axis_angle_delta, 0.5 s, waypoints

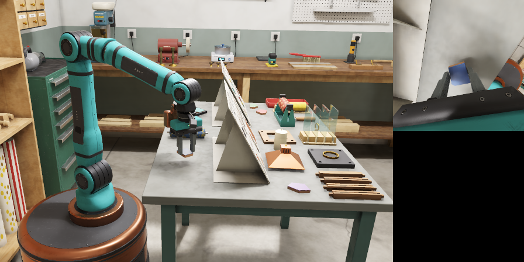R 386 -405 57, 0 0 -100, -98 -19 0, 42. Base. Camera 1 -1573 600, 32 88 -36, 94 -34 2

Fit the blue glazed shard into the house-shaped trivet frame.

position: 4.2 16.0 3.3; rotation: 0.01 0.00 -1.00 30.6; gripper: 2.9
base: 0.0 0.0 0.0
